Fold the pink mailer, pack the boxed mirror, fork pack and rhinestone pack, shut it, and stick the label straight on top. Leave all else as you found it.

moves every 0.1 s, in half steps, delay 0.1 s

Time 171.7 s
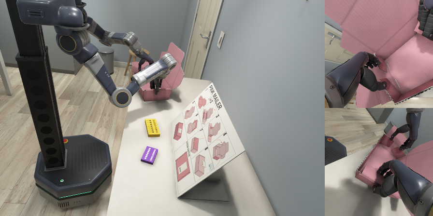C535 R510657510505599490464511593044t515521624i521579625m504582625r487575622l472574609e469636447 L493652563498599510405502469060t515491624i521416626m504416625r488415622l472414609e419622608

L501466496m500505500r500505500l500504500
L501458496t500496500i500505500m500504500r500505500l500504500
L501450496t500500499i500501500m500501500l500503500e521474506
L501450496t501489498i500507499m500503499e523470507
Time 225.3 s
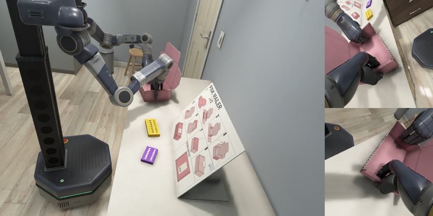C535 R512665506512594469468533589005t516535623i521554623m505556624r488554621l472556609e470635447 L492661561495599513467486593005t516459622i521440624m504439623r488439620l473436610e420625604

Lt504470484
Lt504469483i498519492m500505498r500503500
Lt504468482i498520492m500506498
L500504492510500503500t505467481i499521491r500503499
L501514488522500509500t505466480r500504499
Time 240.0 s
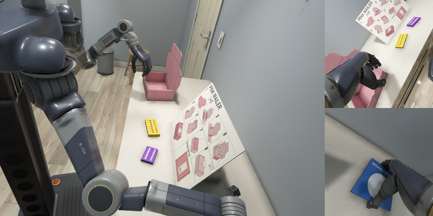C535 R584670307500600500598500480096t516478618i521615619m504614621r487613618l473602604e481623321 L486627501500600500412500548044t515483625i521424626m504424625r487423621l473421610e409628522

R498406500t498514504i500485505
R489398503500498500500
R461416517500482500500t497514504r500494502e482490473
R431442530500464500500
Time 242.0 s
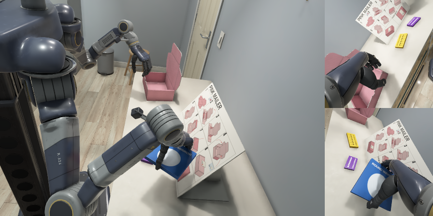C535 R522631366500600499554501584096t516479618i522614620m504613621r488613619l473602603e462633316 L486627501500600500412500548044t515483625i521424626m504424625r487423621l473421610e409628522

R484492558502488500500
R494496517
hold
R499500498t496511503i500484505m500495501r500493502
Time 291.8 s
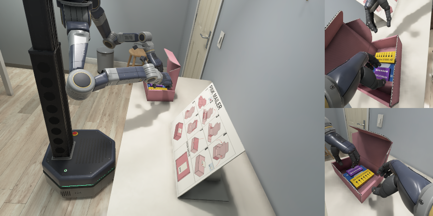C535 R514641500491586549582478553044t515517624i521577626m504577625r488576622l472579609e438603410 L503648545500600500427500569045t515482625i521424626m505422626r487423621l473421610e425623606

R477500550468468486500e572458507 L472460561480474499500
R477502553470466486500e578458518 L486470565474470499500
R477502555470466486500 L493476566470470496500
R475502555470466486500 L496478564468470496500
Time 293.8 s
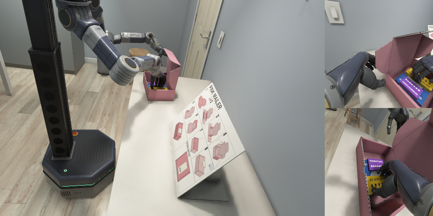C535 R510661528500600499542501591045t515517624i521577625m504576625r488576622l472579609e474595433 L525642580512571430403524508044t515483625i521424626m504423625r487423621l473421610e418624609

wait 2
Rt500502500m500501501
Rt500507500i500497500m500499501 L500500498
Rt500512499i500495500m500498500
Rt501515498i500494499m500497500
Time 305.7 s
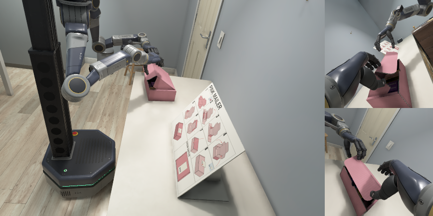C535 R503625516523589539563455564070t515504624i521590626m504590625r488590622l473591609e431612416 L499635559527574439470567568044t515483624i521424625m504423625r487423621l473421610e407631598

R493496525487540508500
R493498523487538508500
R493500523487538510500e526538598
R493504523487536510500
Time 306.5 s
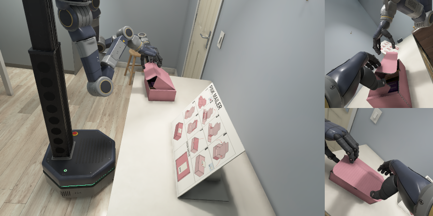C535 R500626526522597508594477524070t515504624i521590626m504590625r488590622l473590609e445628452 L499635559527574439470567568044t515483624i521424625m504423625r487423621l473421610e407631598

R496544550496512503500
R500550528e497504508
R501540508
R500518500
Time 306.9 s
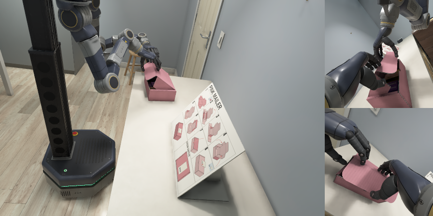C535 R500636534521598503596479516071t515504624i521590626m504590625r488590622l473590609e450628459 L499635559527574439470567568043t515483624i521424625m504425625r487423621l473421610e407631598

Lm500499500
Lm500498500
hold
R498504500501500494500t500510500i500501499r500492500l500492500
R498508498504498482500t500504500i500499500m500499500r500495500l500496500
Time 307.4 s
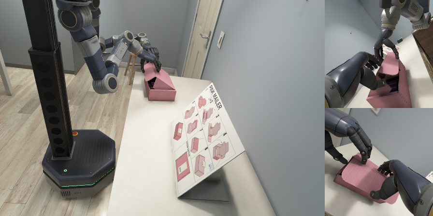C535 R500636534521598503596479516071t515504624i521590626m504590625r488590622l473590609e450628459 L499635559527574439470567568044t515483624i521424625m504424625r487423621l473421610e407631598

R500512498505498474500t500508500i500497500m500498500 L495498505
R500514498506500471500e440518482 L492496515
R500512498506500471500t500507500i500495500m500496500l500499500e446512481 L488488529
R502510500506500471500t500506500i500495500m500496500l500498500e465504477 L487478541
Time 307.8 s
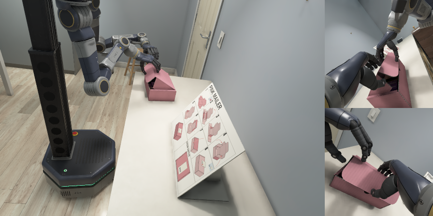C535 R501639534537593506591462516062t515511624i521588625m504589625r488585622l473586609e439631456 L498634561527574439471567568044t515483624i521424625m504424625r487423621l473421610e407631598

R504510501506500472500t500506500i500495500m500496500l500497500 L484468548
R504510501504500472500t500506500i500496500m500496500r500499500l500497500 L477462550e494488528
R502508500503500474500i500496500m500496500l500497500 L479466540
R502506498505500478500t500505500i500496500m500496500
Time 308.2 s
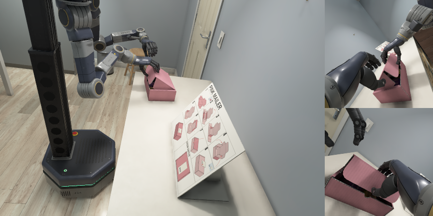C535 R503640534556582510581443514055t515515624i521584625m504585625r488585622l473583609e436631450 L494628571527574439470567568044t515483624i521424625m504424625r487423621l473421610e406629603

R504504499504500484500t501505499i500495500r500499500l500498500 L496496501
R502502498501500492500t501505499m500496500l500498500
R500502500501500496500t501506499i500496500l500497500
Rr500499500
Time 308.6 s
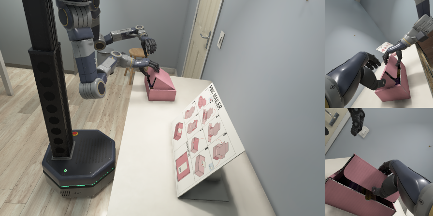C535 R504641534566574512573433513049t515518624i521582625m504582625r488584622l473580609e438629447 L493626573527574439470567568044t515483624i521424625m504424625r487423621l473421610e405628604

Rt500505500i500496500m500497500
Ri500496500m500496500l500499500
Rr500499500
Rt500505500i500496500l500499500
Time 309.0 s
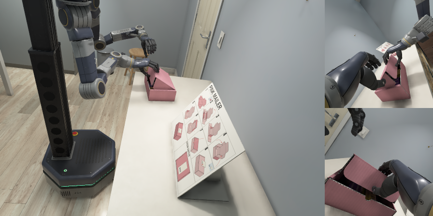C535 R504641534566574512573433513047t515519624i521581625m504581625r488583622l473578609e438629447 L493626573527574439470567568044t515483624i521424625m504424625r487423621l473421610e405628604

Rl500498500
L500498498
hold
Rt500505499m500497499r500499500 L498498498
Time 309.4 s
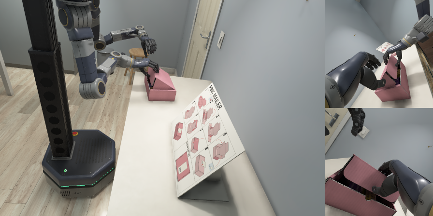C535 R504641535566574512573433513045t515520624i521580626m504580625r488583622l473576609e438629447 L493626573527574439470567568044t515483624i521424625m504424625r487423621l473421610e405628604

hold
Ri500496500
Rt500503500i500497500m500498500 L496498501502498502500
R496506498501500496500t500501500i500499500m500499500 L488494519513488510500
R492514497501500492500t500499500i500501500m500501500r500501500l500501500 L479490534524478519500
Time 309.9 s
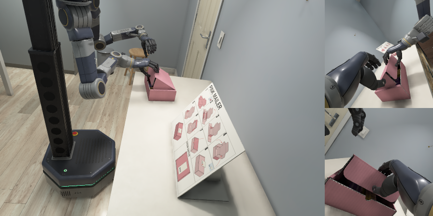C535 R504641535566574512573433513044t515521624i521579626m504580625r488582622l473576609e439629447 L492626574526576441468565569044t515483624i521424625m504424625r487423621l473421610e404629604

R490516497t500499500i500502500r500501500 L476488541529474524500
R492512497500500502500t500499500i500501500m500501500r500498500 L476490543531474524500
R494508497498502516500r500497500l500501500 L476490543531474524500
R492504497494502529500r500497500 L476490541529474524500
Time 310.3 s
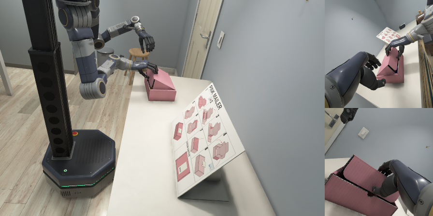C535 R502644534567574512572432513048t515519624i521582626m504582625r488581622l473577609e438629447 L487624584521591464444541572044t515483624i521424625m504424625r487423621l473421610e401627608

R492500497493500537500m500499500 L476490541529472524500e493478537
R492500499493500541500 L476490541529474524500
R494504497495500542500i500498500 L479492538527476522500
R494508497495500540500m500498500e492510543 L481492536526478519500
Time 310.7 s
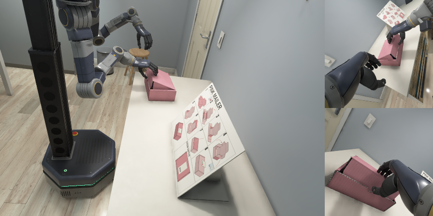C535 R500645534543590507589457515049t515519624i521582626m504582625r488579622l473577609e430633455 L482623595508599488425514565044t515483624i521424625m504424625r487423621l473421610e400622616

R494512497493500537500e546496522 L487494524520484515500
R496514498493498539500 L493496509
R498514498495500538500m500497500
R498516498496500532500m500497500 L498498498
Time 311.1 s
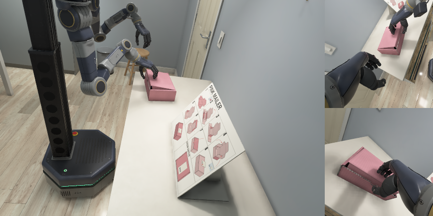C535 R498648534518598503597482517048t515519624i521580626m504583625r488579622l473577609e438632459 L480622600500600500418500558044t515483624i521424625m504424625r487423621l473421610e401619619

R498514498497500522500i500498500m500497500
R498512498498500512500
R498510498
hold
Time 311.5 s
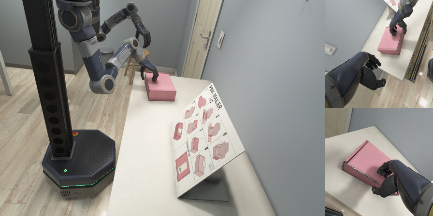C535 R498651533501600500599499517046t515519624i521580626m504580625r488579622l473577609e446630460 L480622600500600500419500558044t515483624i521424625m504424625r487423621l473421610e401619619

hold
R499462494t500504500i500494500m500494500r500495500l500495500
R500424484500498502500i500495500m500490500
R504424456500486500500t500504500i500494500m500495500r500495500e521486479
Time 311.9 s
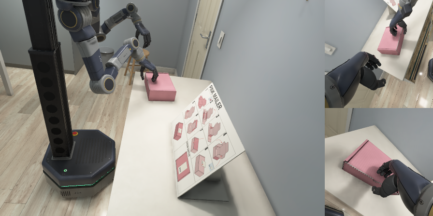C535 R498646533500600500598500517041t515520624i521576626m504576625r488577622l473575609e450628461 L480622600500600500419500558044t515483624i521424625m504424625r487423621l473421610e401619619

R506448426500472500500t500503500i500494500m500495500r500495500
R508464406500468500500t500504499i500496499m500499499r500495500
R507470402500466500500t500501500i500497500m500498500
R507472402500466500500t500506499i500496500m500498500
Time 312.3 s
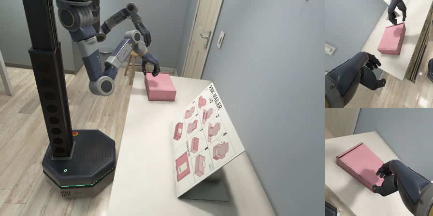C535 R500635516500600500593500537030t515525624i521570625m504570625r488571622l473572609e441629451 L480622600500600500419500558044t515483624i521424625m504424625r487423621l473421610e401619619

R508474404500466500500t500499500i500499500m500499500e469498458
R510476405498466500500e482490453
R509474402498466500500i500502500e492484453
R507474402500466500500
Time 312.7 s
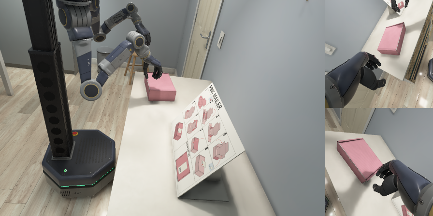C535 R502630498500600500582500557028t515526624i521568625m504569625r488570622l473572609e436629444 L480622600500600500419500558044t515483624i521424625m504424625r487423621l473421610e401619619

R506474404500466500500
R508474404500466500500
R508476410500468500500
R503484446500480500500
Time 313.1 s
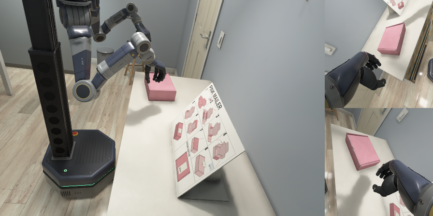C535 R504624476501600500565499576030t515524624i521569625m504569625r488570622l473572609e436624434 L480622600500600500419500558044t515483624i521424625m504424625r487423621l473421610e401619619

R500494484
hold
hold
L498500500 E498499
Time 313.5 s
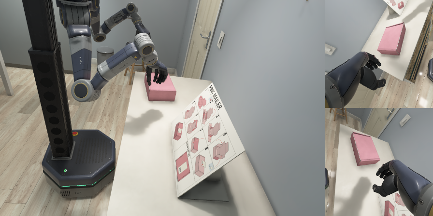C535 R504622469501600501558499582030t515524624i521569625m504569625r488570622l473572609e437622430 L480622600500600500419500558044t515483624i521424625m504424625r487423621l473421610e401619619

E483495
E455488
E421479
E392472
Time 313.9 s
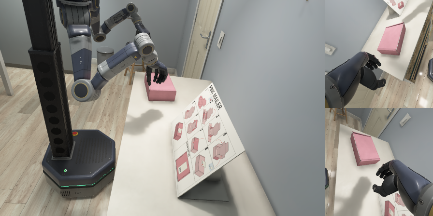C535 R504622470501600500558499581030t515524624i521569625m504569625r488570622l473572609e437622430 L480622600500600500419500558044t515483624i521424625m504424625r487423621l473421610e401619619

E373467
E369465
R497500499 E380468
E404475
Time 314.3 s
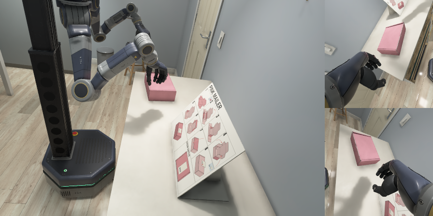C535 R504622470501600500558499581030t515524624i521569625m504569625r488570622l473572609e437622430 L480622600500600500419500558044t515483624i521424625m504424625r487423621l473421610e401619619

E439484
hold
hold
hold
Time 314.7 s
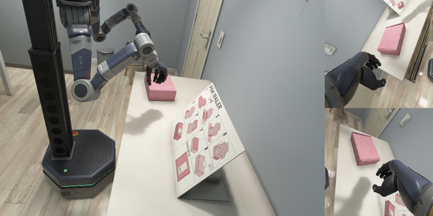C535 R504622470501600500558499581030t515524624i521569625m504569625r488570622l473572609e437622430 L480622600500600500419500558044t515483624i521424625m504424625r487423621l473421610e401619619

hold
hold
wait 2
B500497500
B500490498
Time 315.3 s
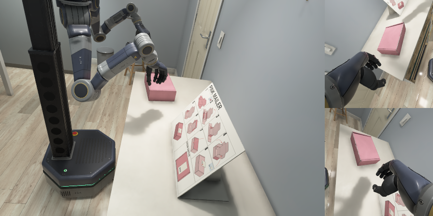C535 R504622469501600500558499581030t515524624i521569625m504569625r488570622l473572609e437622429 L480622599500600500419500558044t515483624i521424625m504424625r487423621l473421610e401619619

B501481497
B501473496
B502466495
B502459493
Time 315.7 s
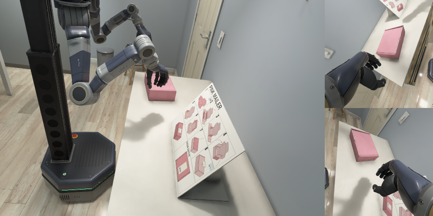C535 R506622457501600500559499581030t515524624i521569625m504569625r488570622l473572609e438622418 L483622587500600500419500559044t515483624i521424625m504424625r487423621l473421610e405619608

B502452492
B502447492
B502442491
B502438490
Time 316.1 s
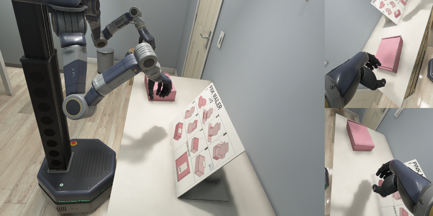C535 R509622431501600500561499579030t515524624i521569625m504569625r488570622l473572609e440622394 L489622562500600500421500561044t515483624i521424625m504424625r487423621l473421610e412619584

B503435490
B503434489
B502433489
B502432489
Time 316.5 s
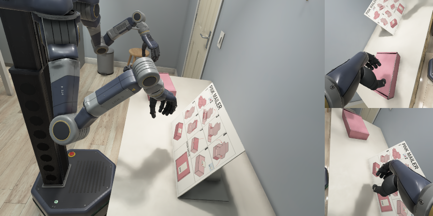C535 R512622403501600500563499577030t515524624i521569625m504569625r488570622l473572609e442622371 L496622534500600500423500563044t515483624i521424625m504424625r487423621l473421610e418619562

B503433490
B503436490
B502439490
B502443491
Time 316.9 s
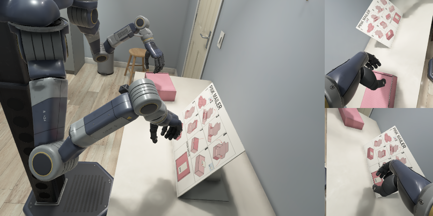C535 R514622366501600501566499575030t515524624i521569625m504569625r488570622l473572609e443622334 L503622498500600500425500566044t515483624i521424625m504424625r487423621l473421610e427619526

B502449492
B502455493
B502461494
B501467495
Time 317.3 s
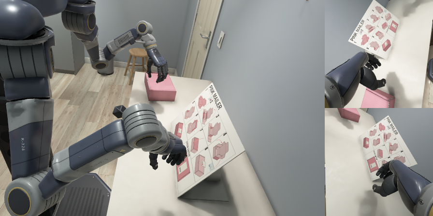C535 R515622345501600501568499574030t515524624i521569625m504569625r488570622l473572609e443622317 L506622477500600500426500568044t515483624i521424625m504424625r487423621l473421610e430619509

B501475496
B501484497
B501492498
hold
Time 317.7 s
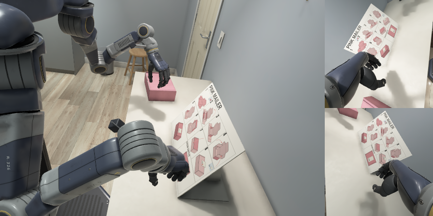C535 R515622334501600501568499573030t515524624i521569625m504569625r488570622l473572609e443622304 L508622466500600500427500569044t515483624i521424625m504424625r487423621l473421610e433619496

hold
hold
hold
hold
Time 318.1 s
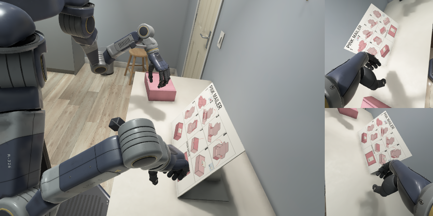C535 R515622335501600500568499573030t515524624i521569625m504569625r488570622l473572609e443622304 L508622467500600500427500568044t515483624i521424625m504424625r487423621l473421610e433619496

R501506456497510490500
R502514417494520481500
R501516401492524477500
R501514401492526477500
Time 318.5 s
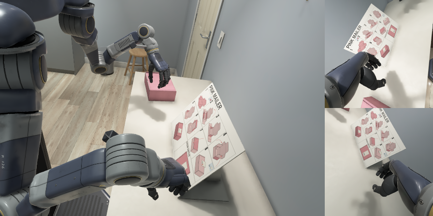C535 R516624323510599497575494566030t515524624i521569625m504569625r488570622l473572609e438624307 L508622467500600500427500569044t515483624i521424625m504424625r487423621l473421610e433619496

R503516402492526477500
R506516402492524477500e470514527
R504516404492524477500e475510524
R503516402492524477500
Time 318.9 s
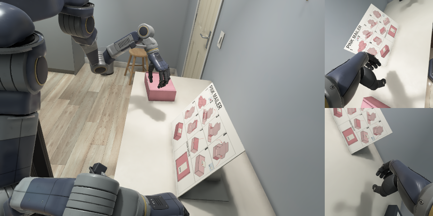C535 R518628300526596489584483551030t515524624i521569625m504569625r488570622l473572609e429628314 L508622467500600500427500568044t515483624i521424625m504424625r487423621l473421610e433619496

R503518402492524477500
R504516404492524477500
R506516405492524477500
R506516405492524477500e508506516
